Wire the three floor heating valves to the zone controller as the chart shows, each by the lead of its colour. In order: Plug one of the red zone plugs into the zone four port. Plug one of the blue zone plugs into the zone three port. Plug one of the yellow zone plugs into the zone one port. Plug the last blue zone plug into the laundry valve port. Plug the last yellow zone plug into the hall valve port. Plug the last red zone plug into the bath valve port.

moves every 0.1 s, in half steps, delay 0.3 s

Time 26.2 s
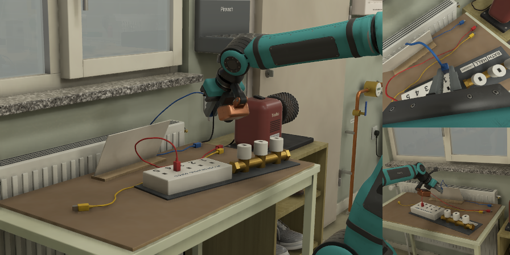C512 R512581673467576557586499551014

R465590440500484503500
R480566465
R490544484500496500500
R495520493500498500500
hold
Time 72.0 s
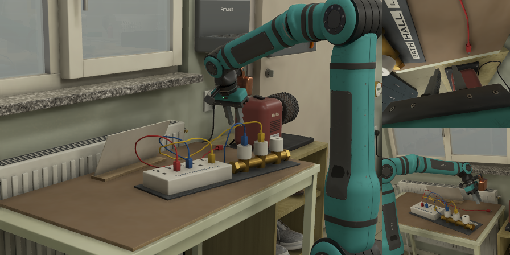C512 R537599740530586541419501558027

R456552552529496482500
R474540533516498491500
R487528516
hold
hold
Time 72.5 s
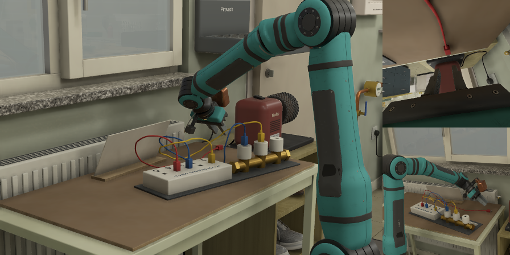C512 R527609752543565563417500556027

hold
hold
R505506497500502500516
R509516496
R512528497
R514536495500502500500
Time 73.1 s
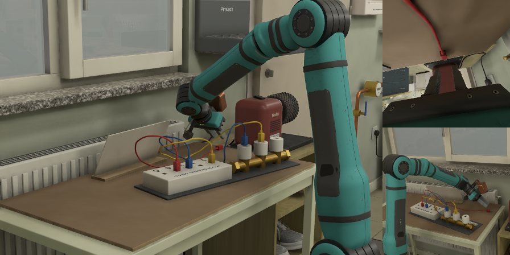C512 R526611753543564563417500556028

R512536496500502500500
R509534496
R506524498500502500500
R503516498
hold
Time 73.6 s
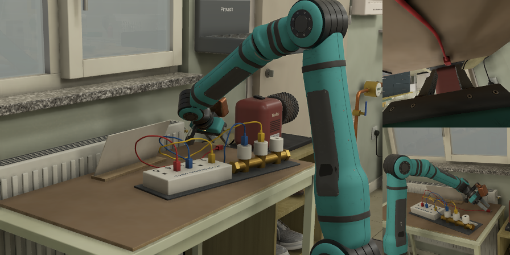C512 R528617753544564563418500557043

hold
hold
R500498497500500500460
R500498497500500500460
R500498497501500502465
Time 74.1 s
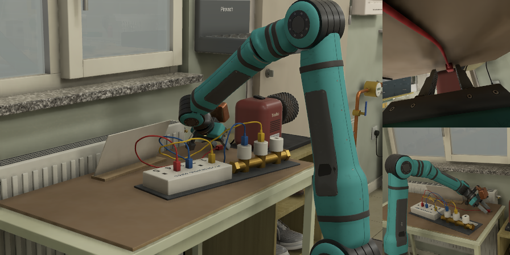C512 R529620753544564562418500558043

hold
hold
R500496497500500500500
hold
hold
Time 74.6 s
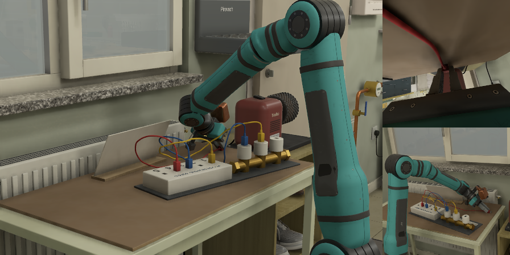C512 R529620753544564563418500558014

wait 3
R500486497
R505472494498502501500
R516444481493510505500
R531422464486522512500
R544414448476538522500
R552420440469552532500
R555438438463562540500
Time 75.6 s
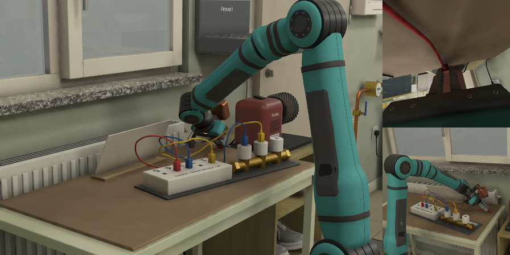C512 R530616752545566560420500560014

R550448440463566548500
R547454443466570552500
R545456444469572557500
R545460447475572559500
R543462449481572562500
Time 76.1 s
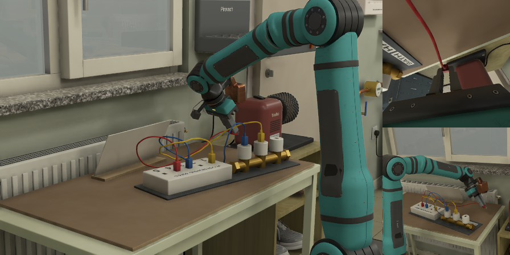C512 R539603741543586529446499584014

R543462449489572564500
R541462450495572565500
R541464449501572565500
R544464450508572564500
R545466447514572561500
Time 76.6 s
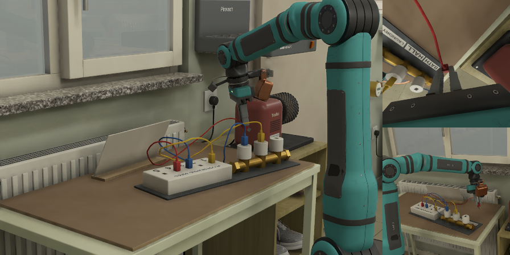C512 R548596731511599502492499600014

R548464446520572560500
R550466441525570555500
R555468437529570553500
R560476431532564547500
R564488428531556540500
